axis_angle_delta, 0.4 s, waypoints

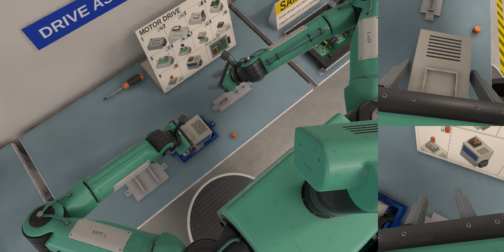R 535 -187 111, 53 35 -77, 54 -84 -1, 49. L 419 17 79, 0 -65 -76, -100 0 0, 109. Base. Camera 174 228 1064, 27 -22 -94, -62 -79 1

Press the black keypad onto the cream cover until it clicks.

right position: 0.0 0.0 0.0
left position: 0.0 0.0 0.8; rotation: 0.95 0.06 0.30 0.1; gripper: 11.0
base: 0.0 0.0 0.0
